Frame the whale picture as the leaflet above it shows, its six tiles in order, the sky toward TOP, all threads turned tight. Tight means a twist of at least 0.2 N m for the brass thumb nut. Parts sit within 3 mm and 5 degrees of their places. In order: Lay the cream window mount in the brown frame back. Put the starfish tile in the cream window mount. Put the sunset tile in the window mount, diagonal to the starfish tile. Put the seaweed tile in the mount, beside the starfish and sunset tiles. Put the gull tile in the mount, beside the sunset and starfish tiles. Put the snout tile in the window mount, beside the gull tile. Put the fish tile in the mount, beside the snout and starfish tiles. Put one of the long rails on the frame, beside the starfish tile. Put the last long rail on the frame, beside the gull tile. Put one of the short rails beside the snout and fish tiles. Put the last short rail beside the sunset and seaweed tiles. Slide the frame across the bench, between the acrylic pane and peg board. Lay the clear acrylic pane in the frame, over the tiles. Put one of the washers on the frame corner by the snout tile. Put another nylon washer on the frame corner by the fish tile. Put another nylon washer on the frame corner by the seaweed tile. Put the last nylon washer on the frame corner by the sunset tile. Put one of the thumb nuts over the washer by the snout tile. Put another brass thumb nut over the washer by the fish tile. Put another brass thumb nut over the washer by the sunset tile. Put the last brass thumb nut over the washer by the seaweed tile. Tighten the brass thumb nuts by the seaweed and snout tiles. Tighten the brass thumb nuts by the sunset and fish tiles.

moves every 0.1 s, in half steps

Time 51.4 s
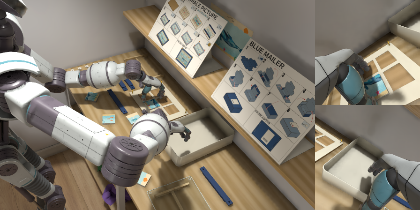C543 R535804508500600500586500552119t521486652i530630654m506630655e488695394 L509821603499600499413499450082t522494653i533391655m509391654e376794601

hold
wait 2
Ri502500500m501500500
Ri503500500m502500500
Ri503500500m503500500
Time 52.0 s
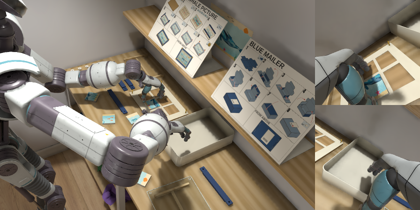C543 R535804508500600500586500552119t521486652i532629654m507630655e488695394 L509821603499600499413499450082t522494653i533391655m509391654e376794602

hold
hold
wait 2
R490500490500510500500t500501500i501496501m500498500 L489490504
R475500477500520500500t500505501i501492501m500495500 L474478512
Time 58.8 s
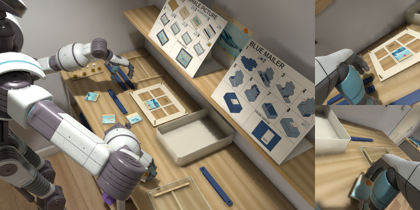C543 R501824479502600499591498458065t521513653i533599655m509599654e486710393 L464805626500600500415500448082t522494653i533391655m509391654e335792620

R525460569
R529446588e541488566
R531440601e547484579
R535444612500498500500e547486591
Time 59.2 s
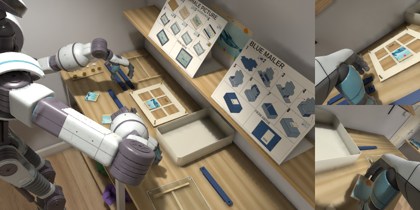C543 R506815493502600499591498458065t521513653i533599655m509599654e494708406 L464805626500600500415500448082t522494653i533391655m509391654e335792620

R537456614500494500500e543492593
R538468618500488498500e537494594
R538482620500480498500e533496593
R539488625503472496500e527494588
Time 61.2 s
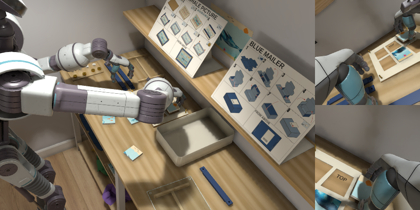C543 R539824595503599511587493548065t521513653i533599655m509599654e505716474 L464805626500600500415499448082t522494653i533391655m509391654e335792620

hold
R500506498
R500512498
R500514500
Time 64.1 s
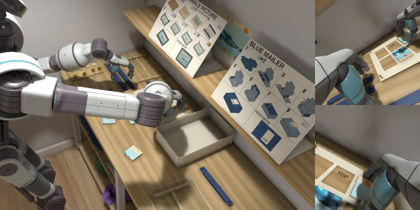C543 R538827594503599511587492548077t521509653i534606655m509606655e505719473 L464805626500600500415499448082t522494653i533391655m509391654e335792620

hold
R496500497
hold
R496498499
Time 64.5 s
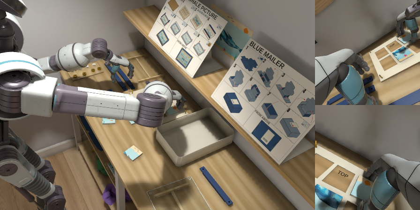C543 R538827593503599511587492548077t521509653i534606655m509606655e505719473 L464805626500600500415499448082t522494653i533391655m509391654e335792620

R498490500
R498470500e507476495
R500454498e508464491
R500452498
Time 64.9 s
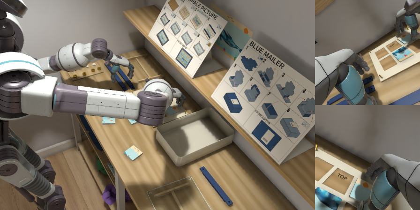C543 R537823594503599511587492548077t521509653i534606655m509606655e506715472 L464805626500600500415499448082t522494653i533391655m509391654e335792620

R500458500
R498478500
R500492502
hold
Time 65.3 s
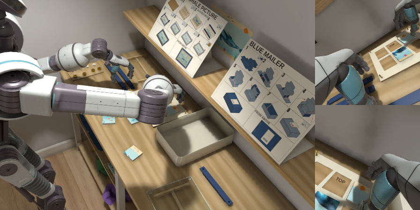C543 R537816593503599511587492548077t521509653i534606655m509606655e506712470 L464805626500600500415499448082t522494653i533391655m509391654e335792620

hold
R498490486 L486500498500492500500
R494478466498498500500 L467502492500484500500
R489464437498498502500e508464441 L442504486500470500500
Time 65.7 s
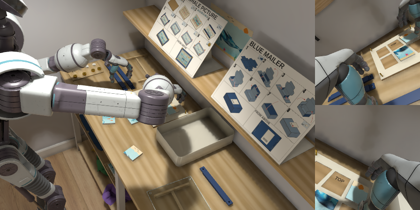C543 R537815592503599511587492548077t521509653i534606655m509606655e507710467 L462805626500600499417499445082t522494653i533391655m509391654e332793618

R482456416496498501500e508456420 L420508480500458500500
R481452397496500501500e503454403 L405518475502450500500
R477456386493500503500e496456394 L397530476502446502500
R478464380493498503500e489462388 L399542476502446502500
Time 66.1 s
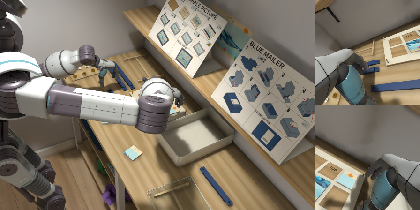C543 R533805570503600508587494549077t521509653i534606655m509606655e507701447 L442808622501600499442500419082t522494653i533391655m509391654e320798606

R477478378493498503500e483470387 L403554477502448502500
R477490378493498505500e477478388 L414558481502454502500
R477498378493498505500e472482392 L428554483501460504500
R477508384493498503500e468490403 L447542489501470504500
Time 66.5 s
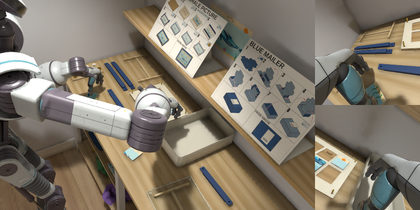C543 R528801547501600504586497551077t521509653i534606655m509606655e502696423 L425818618501600500469500405082t522494653i533391655m509391654e306802591

R480514395493498503500e467496411 L465532492502482502500
R487512423e471498434 L484516497502492502500
R491514448496500501500
R496506475
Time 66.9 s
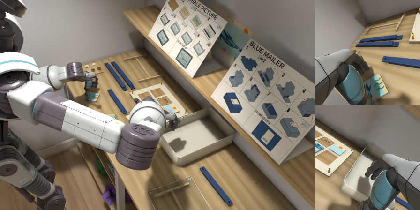C543 R525804526501600501586499551077t521509653i534606655m509606655e496696408 L419823616500600501481501402082t522494653i533391655m509391654e303803587

hold
hold
hold
L500508500
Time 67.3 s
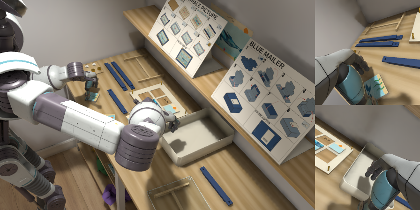C543 R524804525500600500586500551077t521509653i534606655m509606655e496696408 L419823616499600501480501402082t522494653i533391655m509391654e303803587

L500518500
L500528500
L502532500500500498500
L500532500
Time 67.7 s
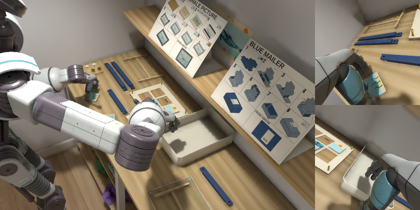C543 R524804525500600500586500551077t521509653i534606655m509606655e496696408 L419829616499600501480501402082t522494653i533391655m509391654e302803585

L500528500
L500520500
L500512500
L500506500
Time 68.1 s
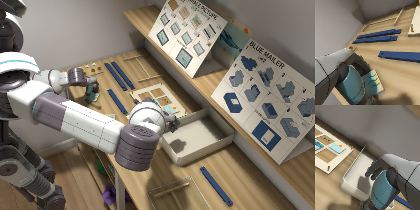C543 R524804525500600500586500551077t521509653i534606655m509606655e496696408 L419833616500600501480501402082t522494653i533391655m509391654e300803584

hold
hold
Lt500496500i500504500m500503500
Lt500493500i500507500m500507500
Lt500489500i500505500m500510500
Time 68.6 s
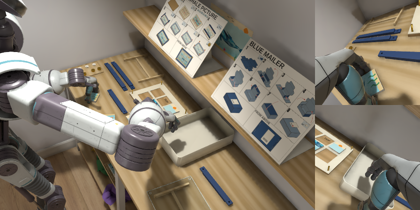C543 R524804525500600500586500551077t521509653i534606655m509606655e496696408 L419833616500600501480501402074t522490653i533396655m509395654e300803584

Lt500495500i500505500m500505500
Lt500496500i500505500m500504500
Li500502500m500501500
Lt500490500i500503500m500504499
Lt501483499i500506500m500507499
Lt501482499i500507500m500508499
Lt501481498i499509499m500510498
hold
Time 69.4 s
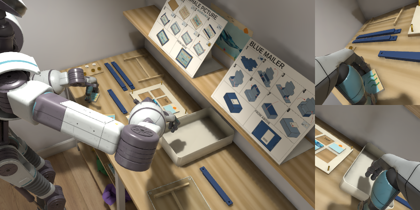C543 R524804525500600500586500551077t521509653i534606655m509606655e496696408 L419833616500600501480501402065t522485653i534399655m509399654e300803584

Li499509499m500510498
hold
L500498500
L500494500e503500509
L500484500e504500511
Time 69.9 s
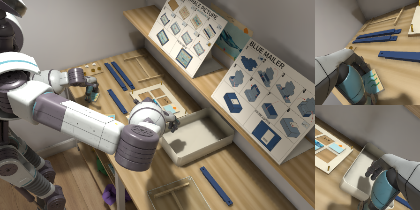C543 R524804525500600500586500551077t521509653i534606655m509606655e496696408 L419833616500600501480501402065t522485653i533400654m509400654e301803584

L500472500e507500509
L502466500
L500474500
L498484500
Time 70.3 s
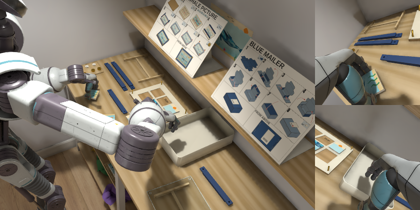C543 R524804525500600500586500551077t521509653i534606655m509606655e496696408 L419827616500600501480501402065t522485653i533400654m509400654e302803586

hold
L500498500
hold
hold
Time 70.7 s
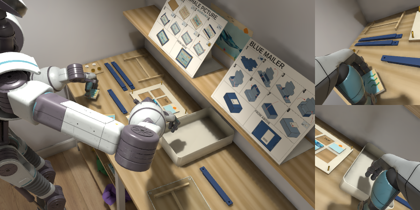C543 R524804525500600500586500551077t521509653i534606655m509606655e496696408 L419826616500600501480501402065t522485653i533400654m509400654e302803586

L511498498500506500500
L523498494500516502500
L543494487500530502500
L560492482500542502500
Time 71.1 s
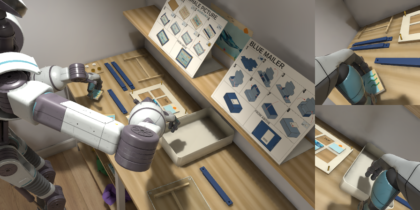C543 R524804525500600500586500551077t521509653i534606655m509606655e496696408 L425825614499600501465500406065t522485653i533400654m509400654e305802589

L577490477498552502500e536486561
L590488471498562502500e547482571
L597490470497566504500e556480573
L597492470497568504500
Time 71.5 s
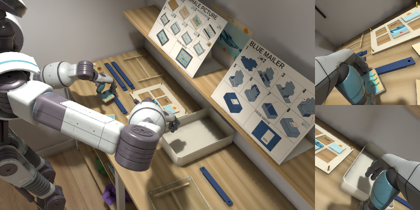C543 R524804525500600500586500551077t521509653i534606655m509606655e496696408 L444824609495600501428498430065t522485653i533400654m509400654e315799603

L597494470498568502500
L597496468498568502500
L597498470500568502500
L599496470500568502500
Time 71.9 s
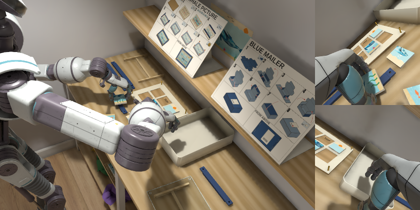C543 R524804525500600500586500551077t521509653i534606655m509606655e496696408 L462823603493600504406495467065t522485653i533400654m509400654e331794616

L599496468498568502500
L599492468498566502500
L597492468500566500500
L597492468500568500500
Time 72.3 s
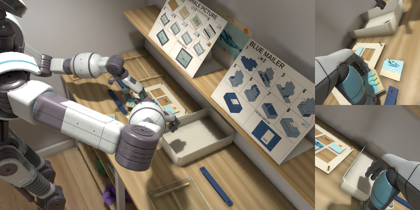C543 R524804525500600500586500551077t521509653i534606655m509606655e496696408 L482822596493599508401492515065t522485653i533400654m509400654e352787624

L597494468502568500500
L597496468502568500500
L597502468502566502500
L595506470502564500500
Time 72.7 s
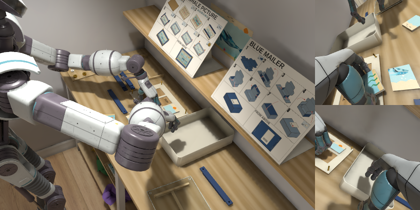C543 R524804525500600500586500551077t521509653i534606655m509606655e496696408 L505822589497599513425489565065t522485653i533400654m509400654e377778625

L584506472502558500500
L567506475502548500500
L548502482500534498500
L530502489500522498500
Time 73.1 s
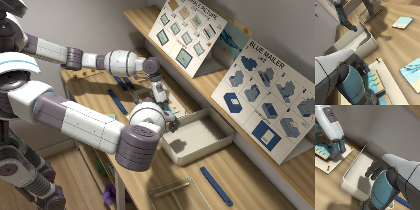C543 R525804525500600500586500551077t521509653i534606655m509606655e496696408 L518824585501599514449489585065t522485653i533400654m509400654e397770620

L515500496500512500500
hold
hold
hold
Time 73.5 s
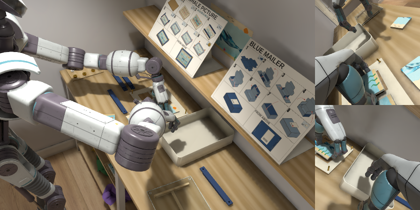C543 R524804525500600500586500551077t521509653i534606655m509606655e496696408 L519823584501599514452489587065t522485653i533400654m509400654e400769618

hold
hold
L500510498
L501518496
L499522494
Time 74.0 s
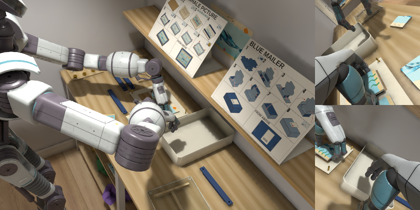C543 R524804525500600500586500551077t521509653i534606655m509606655e496696408 L519826584501599514452489587065t522485653i533400654m509400654e400770618

L501518496
L500514498
L500508500
L500504498
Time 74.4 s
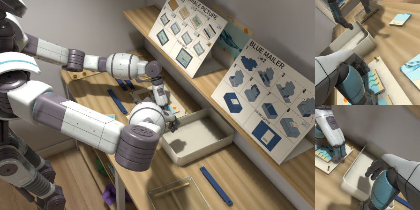C543 R524804525500600500586500551077t521509653i534606655m509606655e496696408 L519828584501599514452489587065t522485653i533400654m509400654e400771617

L499502496
L499502494
L499500494
hold
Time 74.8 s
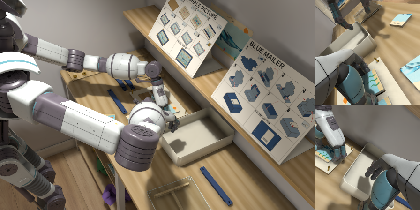C543 R524804525500600500586500551077t521509653i534606655m509606655e496696408 L519828583501599514452489587065t521485653i533400654m509400654e399771617

hold
L498500498
hold
Lt501484498i500507499m500508499
